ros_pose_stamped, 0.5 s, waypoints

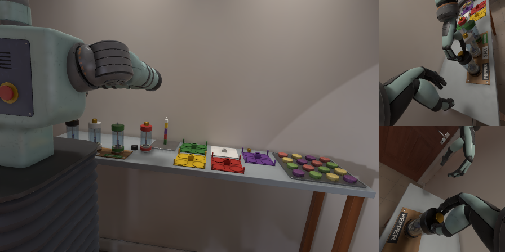R 378 115 1004, 1 -2 -100, 46 89 -1, 27, tips 12 20 104, 20 59 105, 6 59 106. L 369 261 1047, 0 0 -100, -77 64 0, 33, tips 13 -17 104, 20 -62 105, 6 -62 105. Base. Camera -521 -509 1244, 97 9 -24, 11 -99 8
right_pose: {position: {x: 0.3778, y: 0.1154, z: 1.0037}, orientation: {x: 0.235, y: 0.972, z: -0.008, w: 0.006}}
right_gripper: {position: 0.0267}
right_thumb: {thumb_x: 0.0122, thumb_y: 0.0198, thumb_z: 0.1044}
right_index: {index_x: 0.0199, index_y: 0.0589, index_z: 0.1053}
right_middle: {middle_x: 0.0059, middle_y: 0.0593, middle_z: 0.1056}
left_pose: {position: {x: 0.3690, y: 0.2612, z: 1.0467}, orientation: {x: 0.425, y: -0.905, z: -0.001, w: 0.002}}
left_gripper: {position: 0.0325}
left_thumb: {thumb_x: 0.0131, thumb_y: -0.0167, thumb_z: 0.1045}
left_index: {index_x: 0.0200, index_y: -0.0618, index_z: 0.1055}
left_middle: {middle_x: 0.0058, middle_y: -0.0619, middle_z: 0.1050}
base: {forward: 0.0000, left: 0.0000, turn_left: 0.000}

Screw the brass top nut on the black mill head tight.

right_pose: {position: {x: 0.3790, y: 0.1165, z: 1.0042}, orientation: {x: -0.308, y: 0.951, z: -0.003, w: 0.001}}
right_thumb: {thumb_x: 0.0121, thumb_y: 0.0199, thumb_z: 0.1044}
right_middle: {middle_x: 0.0058, middle_y: 0.0593, middle_z: 0.1056}
left_pose: {position: {x: 0.3691, y: 0.2621, z: 1.0464}, orientation: {x: 0.425, y: -0.905, z: -0.001, w: 0.002}}
left_gripper: {position: 0.0323}
left_thumb: {thumb_x: 0.0132, thumb_y: -0.0162, thumb_z: 0.1045}
left_index: {index_x: 0.0203, index_y: -0.0619, index_z: 0.1055}
left_middle: {middle_x: 0.0058, middle_y: -0.0625, middle_z: 0.1054}
base: {forward: -0.0001, left: -0.0002, turn_left: 0.000}
